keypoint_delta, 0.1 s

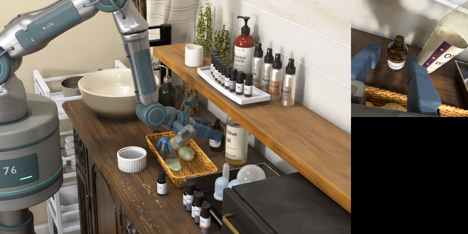R 135 795 1681, 83 46 33, 37 0 -93, 65. Camera 860, 0 40 92, 100 0 0

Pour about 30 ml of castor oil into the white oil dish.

R513510512503499496499499504
